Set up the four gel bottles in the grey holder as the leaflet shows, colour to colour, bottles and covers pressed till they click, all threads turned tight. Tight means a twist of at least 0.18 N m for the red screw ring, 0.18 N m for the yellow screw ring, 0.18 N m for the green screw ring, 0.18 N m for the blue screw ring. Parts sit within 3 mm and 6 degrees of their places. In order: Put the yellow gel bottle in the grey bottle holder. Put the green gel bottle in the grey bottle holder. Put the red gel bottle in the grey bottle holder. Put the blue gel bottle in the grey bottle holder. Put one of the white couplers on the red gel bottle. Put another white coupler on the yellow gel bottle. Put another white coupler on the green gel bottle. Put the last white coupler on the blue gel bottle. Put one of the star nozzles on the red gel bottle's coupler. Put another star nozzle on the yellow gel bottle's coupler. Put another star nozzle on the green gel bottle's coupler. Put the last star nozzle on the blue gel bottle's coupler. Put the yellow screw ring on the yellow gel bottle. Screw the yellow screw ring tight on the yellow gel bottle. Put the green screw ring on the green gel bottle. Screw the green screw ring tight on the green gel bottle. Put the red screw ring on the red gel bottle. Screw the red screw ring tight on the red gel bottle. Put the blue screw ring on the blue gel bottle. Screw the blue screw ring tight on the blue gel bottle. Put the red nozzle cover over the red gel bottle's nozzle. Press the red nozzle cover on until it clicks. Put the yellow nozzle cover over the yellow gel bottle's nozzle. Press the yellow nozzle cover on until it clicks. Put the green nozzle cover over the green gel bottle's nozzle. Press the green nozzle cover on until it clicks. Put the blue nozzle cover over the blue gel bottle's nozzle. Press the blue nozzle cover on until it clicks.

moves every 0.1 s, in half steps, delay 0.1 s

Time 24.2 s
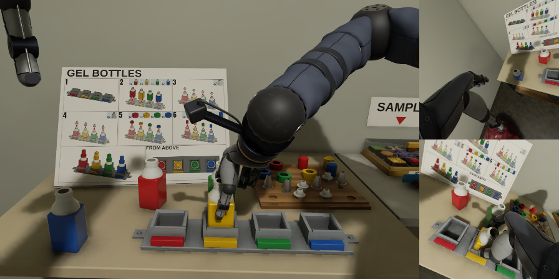C519 R509574383475597502504499600043t517513625i524570626m506571625r490543556l478542551e576502406 L456511327500600500574500433096t515512623i521394624m504394625r487393622l472396602e459498239

Rt500498500i500504500m500504500
Rt500495499i500509500m500508500r500499502l500499501
Rt499493499i500513500m500512500r500498504l501498504
Rt499496500r500499503l500499503
Rt499499500m501505500r500499506l501498505
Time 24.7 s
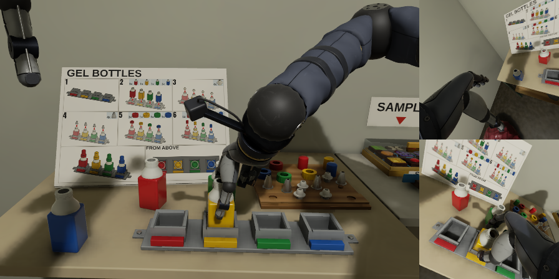C519 R509573383475597502504499600062t516507624i524584626m506584625r490541559l478541554e577502406 L456511327500600500574500433096t515512623i521394624m504394625r487393622l472396602e459498239

Rt499501500i500501500r500499505l500500503
Rr500499505l500500503
Rt499501500r500500502l500500502
Rr500500502
hold
Rl500499501
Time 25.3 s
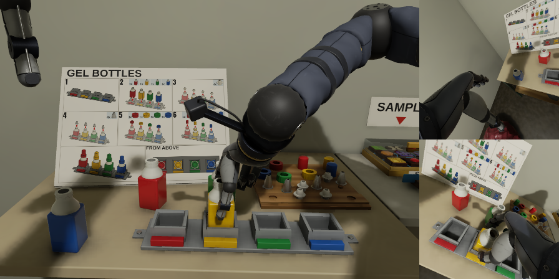C519 R509574383475597501504499600062t515508624i524585626m507585625r490540566l478540559e577502406 L456511327500600500574500433096t515512623i521394624m504394625r487393622l472396602e459498239

R500488500
R500468500e504476500
R501444502l501500500e514462503
R502426506499496498500e520454501
R502430522500488493500
